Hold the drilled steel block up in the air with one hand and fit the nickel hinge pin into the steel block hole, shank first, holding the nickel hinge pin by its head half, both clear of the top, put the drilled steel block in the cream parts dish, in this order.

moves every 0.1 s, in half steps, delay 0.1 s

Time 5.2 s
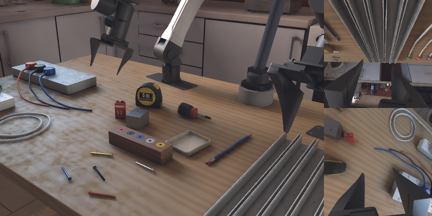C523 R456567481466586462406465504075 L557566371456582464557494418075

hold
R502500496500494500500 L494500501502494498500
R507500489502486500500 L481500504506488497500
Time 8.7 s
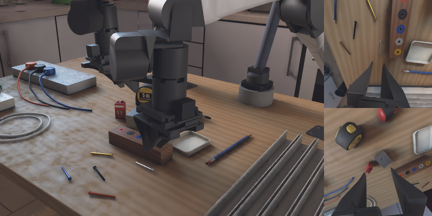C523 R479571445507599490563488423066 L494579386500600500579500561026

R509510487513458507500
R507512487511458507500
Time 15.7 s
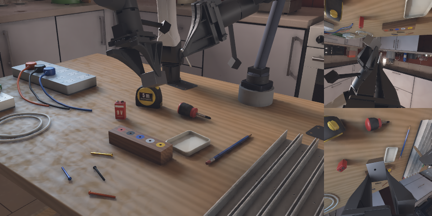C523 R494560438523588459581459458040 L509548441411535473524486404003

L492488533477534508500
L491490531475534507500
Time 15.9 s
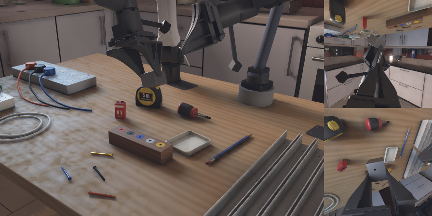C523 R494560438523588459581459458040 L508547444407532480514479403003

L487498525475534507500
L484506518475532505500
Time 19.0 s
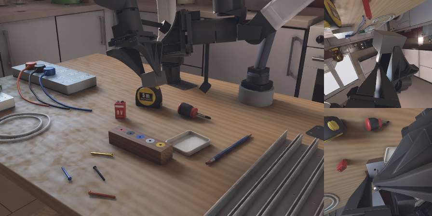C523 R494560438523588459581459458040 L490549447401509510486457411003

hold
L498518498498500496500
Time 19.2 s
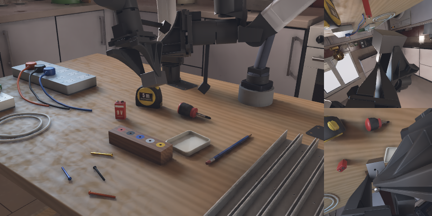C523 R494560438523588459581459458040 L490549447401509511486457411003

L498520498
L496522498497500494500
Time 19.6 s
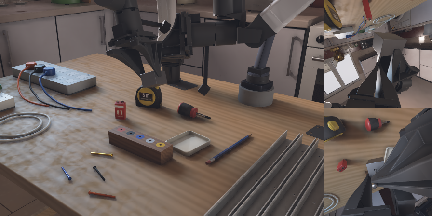C523 R494560438523588459581459458040 L490552447401511510486456411003

L497520494498498496500
L501524490497498494500
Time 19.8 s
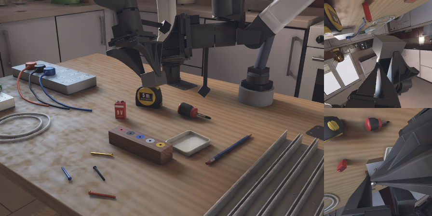C523 R494560438523588459581459458040 L490552447401512510486456411003

L506530485497498492500
L506532485
hold
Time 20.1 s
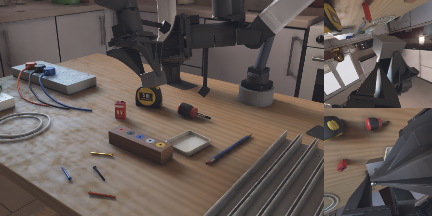C523 R494560438523588458581459459040 L490552447401511510486456411003

hold
L499518492499498494500
L492508497498498498500
L490506497
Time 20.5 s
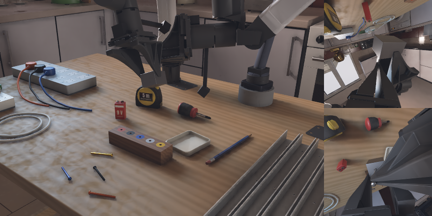C523 R494560438523588458581459459040 L490552447401511510486456411003

L490510495
L497520492498498496500
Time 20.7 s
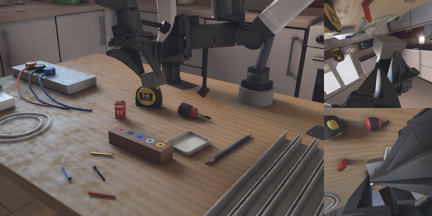C523 R494560438523588458581459459040 L489552447401511510486456411003

L503530488497498492500
L506536485
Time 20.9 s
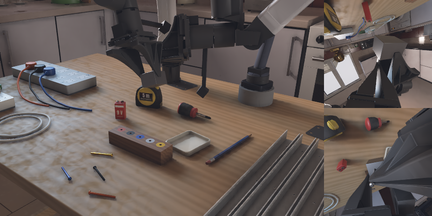C523 R494560438523588458581459459040 L489552447401511510486456411003

L508540481495496489500
L510540481
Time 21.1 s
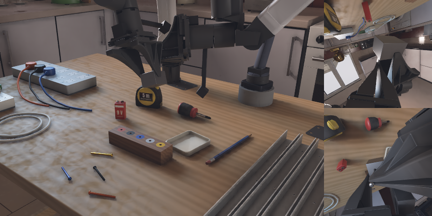C523 R494559438523588458581459459040 L489552447401510510486456411003

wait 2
L505522488497498494500
L503504492500498498500
L505504490
L505510488
L507520487496496496500
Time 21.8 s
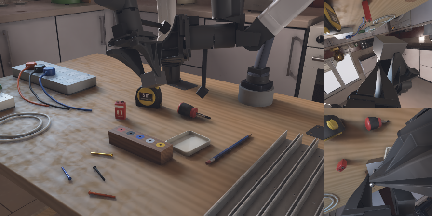C523 R494559438523588458581459459040 L489552447401510511486457411003

L508530485497496492500
L508538483495496489500
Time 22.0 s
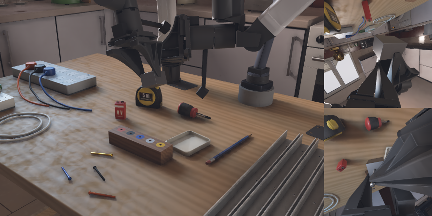C523 R494559438523588458581459459040 L489552447401510510486457411003

L508544481
L508544481495496487500
L508546481
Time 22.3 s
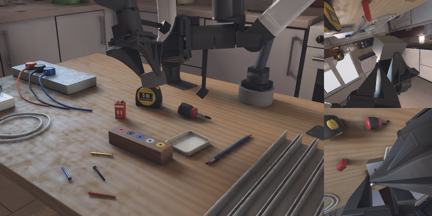C523 R494559438523588458581459459040 L489552447401509511486457411003

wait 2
L508544479493494487500
L509542475493492487500
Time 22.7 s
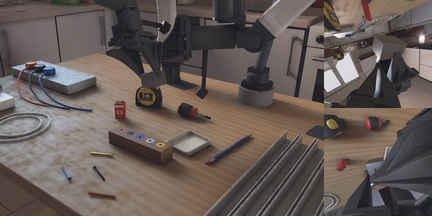C523 R494559438522588458581459459040 L489552446401509511487457411003

L507542473493490487500
L507540477
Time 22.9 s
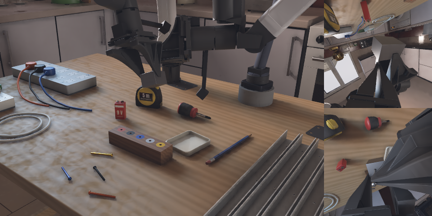C523 R494559437523588458581459459040 L489553445401509509488457411003

L509538477493492489500
L509538475493490489500
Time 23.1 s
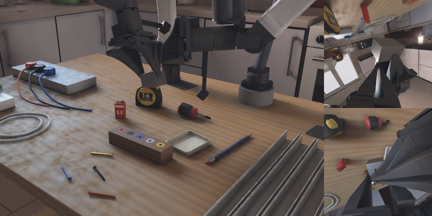C523 R494559437523588458581459459040 L489554445401510509488456411003

L506534481495494489500
L506534485495496489500
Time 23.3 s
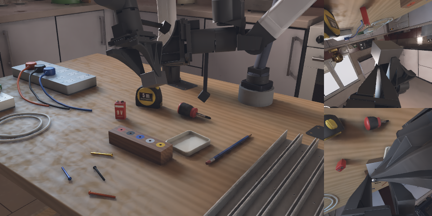C523 R494559437523588458581459459040 L490555444401511508488456411003

hold
hold
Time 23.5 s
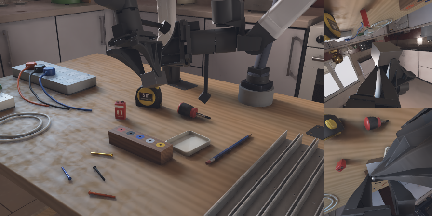C523 R494559437523588458581459459040 L490556444401512508488456411003

hold
L503522492500498496500
L503520494502500498500
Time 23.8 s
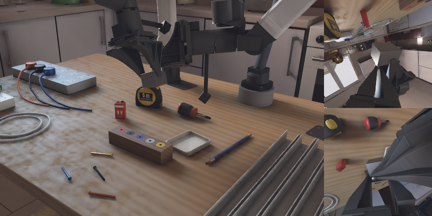C523 R494559437523588458581459459040 L490556444401512508488456411003

L505526492502500498500
L505528490
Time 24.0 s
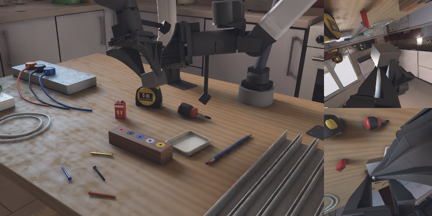C523 R494559437523588458581459459040 L490557444401512508488457411003

L503528490
L503524492
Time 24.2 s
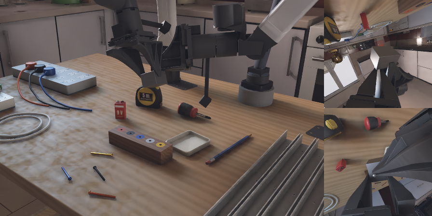C523 R494559437523588458581459459040 L490558443401511508488457411003

hold
hold
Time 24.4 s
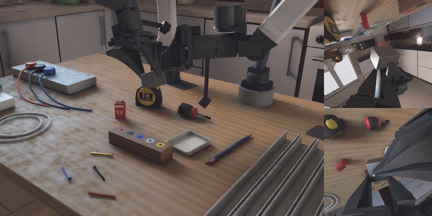C523 R494559437523588458581459459040 L490558443401510509488457410003

L500512496500500496510
L496498500500500500500
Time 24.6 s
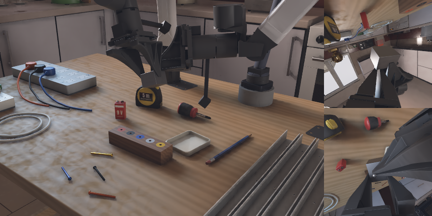C523 R494559437523588458581459459040 L490557443401510509488457410013

L496496500
L498498500
L510498497500500498500
